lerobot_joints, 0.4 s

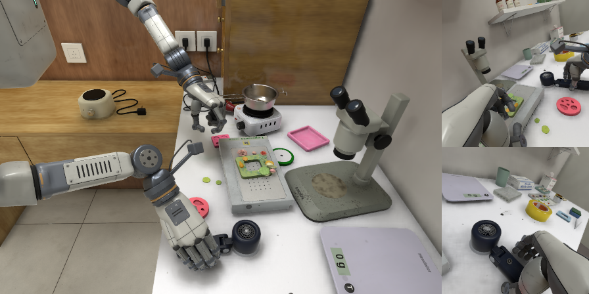R joints -6 19 -27 90 148 70 -67, 384 -242 773, 29 3 -96, 37 -92 8, 55, tips 14 12 125, 21 82 125, 4 82 125, -12 82 122, -27 84 109. L joints 55 42 -101 89 32 -1 51, 423 22 867, -1 -42 -91, -75 61 -27, 11, tips 18 -28 106, 18 -65 108, 6 -43 74, -10 -40 66, -21 -39 60. Torso joints 687. Camera 355 -574 1310, 13 76 -63, 99 -15 2
{"right_j1.pos": -5.8, "right_j2.pos": 18.7, "right_j3.pos": -27.3, "right_j4.pos": 89.6, "right_j5.pos": 147.9, "right_j6.pos": 70.1, "right_j7.pos": -66.5, "right_grip.pos": 58, "right_thumb_x.pos": 14.5, "right_thumb_y.pos": 11.6, "right_thumb_z.pos": 124.5, "right_index_x.pos": 21.0, "right_index_y.pos": 81.9, "right_index_z.pos": 125.0, "right_middle_x.pos": 4.0, "right_middle_y.pos": 81.8, "right_middle_z.pos": 124.9, "right_ring_x.pos": -12.4, "right_ring_y.pos": 82.2, "right_ring_z.pos": 121.8, "right_little_x.pos": -27.4, "right_little_y.pos": 84.1, "right_little_z.pos": 109.4, "left_j1.pos": 54.5, "left_j2.pos": 41.8, "left_j3.pos": -100.9, "left_j4.pos": 88.7, "left_j5.pos": 32.3, "left_j6.pos": -1.2, "left_j7.pos": 51.0, "left_grip.pos": 12, "left_thumb_x.pos": 17.9, "left_thumb_y.pos": -27.9, "left_thumb_z.pos": 106.0, "left_index_x.pos": 17.9, "left_index_y.pos": -65.3, "left_index_z.pos": 107.6, "left_middle_x.pos": 6.1, "left_middle_y.pos": -43.4, "left_middle_z.pos": 74.0, "left_ring_x.pos": -9.5, "left_ring_y.pos": -40.4, "left_ring_z.pos": 66.3, "left_little_x.pos": -21.1, "left_little_y.pos": -39.2, "left_little_z.pos": 59.6, "t1.pos": 687.1}

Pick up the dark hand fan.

{"right_j1.pos": -5.5, "right_j2.pos": 18.4, "right_j3.pos": -27.4, "right_j4.pos": 88.2, "right_j5.pos": 147.6, "right_j6.pos": 69.2, "right_j7.pos": -66.0, "right_grip.pos": 57, "right_thumb_x.pos": 14.6, "right_thumb_y.pos": 11.6, "right_thumb_z.pos": 123.8, "right_index_x.pos": 20.9, "right_index_y.pos": 82.1, "right_index_z.pos": 125.0, "right_middle_x.pos": 4.0, "right_middle_y.pos": 82.0, "right_middle_z.pos": 124.9, "right_ring_x.pos": -12.5, "right_ring_y.pos": 82.0, "right_ring_z.pos": 121.8, "right_little_x.pos": -27.4, "right_little_y.pos": 84.0, "right_little_z.pos": 109.4, "left_j1.pos": 54.6, "left_j2.pos": 41.7, "left_j3.pos": -101.1, "left_j4.pos": 88.6, "left_j5.pos": 32.4, "left_j6.pos": -1.1, "left_j7.pos": 51.1, "left_grip.pos": 12, "left_thumb_x.pos": 17.8, "left_thumb_y.pos": -27.9, "left_thumb_z.pos": 105.9, "left_index_x.pos": 17.9, "left_index_y.pos": -65.5, "left_index_z.pos": 107.0, "left_middle_x.pos": 6.1, "left_middle_y.pos": -43.5, "left_middle_z.pos": 74.2, "left_ring_x.pos": -9.6, "left_ring_y.pos": -40.4, "left_ring_z.pos": 66.5, "left_little_x.pos": -20.9, "left_little_y.pos": -39.1, "left_little_z.pos": 59.5, "t1.pos": 687.1}
